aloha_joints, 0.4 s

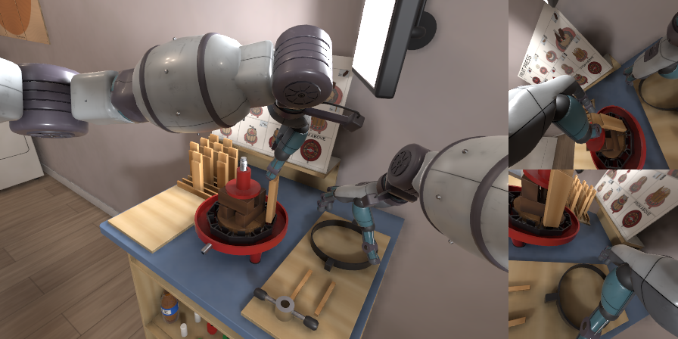R joints 86 31 -94 66 102 -39 -35, 833 -96 47, 0 0 -100, 51 86 0, 119, tips 22 -38 136, 30 153 137, 6 153 138. L joints 76 20 -67 97 22 -115 69, 727 48 214, -11 29 -95, -93 -37 0, 14, tips 21 -34 153, 23 -81 154, 8 -56 79. Torso joints 535. Base. Camera 273 -244 489, 70 54 -47, 63 -78 5
[1.321, 0.356, -1.166, 1.690, 0.387, -2.002, 1.203, 0.11, 0.021, -0.034, 0.153, 0.023, -0.081, 0.154, 0.008, -0.056, 0.079, 1.509, 0.546, -1.643, 1.156, 1.787, -0.675, -0.608, 1.00, 0.022, -0.038, 0.136, 0.030, 0.153, 0.137, 0.006, 0.153, 0.138, 0.535, 0.000, 0.000, 0.000]

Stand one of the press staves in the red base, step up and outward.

[1.313, 0.358, -1.165, 1.695, 0.376, -2.000, 1.219, 0.00, 0.023, -0.050, 0.148, 0.025, -0.065, 0.150, 0.008, -0.055, 0.080, 1.509, 0.546, -1.643, 1.156, 1.787, -0.675, -0.609, 1.00, 0.022, -0.038, 0.136, 0.030, 0.153, 0.137, 0.006, 0.153, 0.138, 0.535, 0.000, 0.000, 0.000]
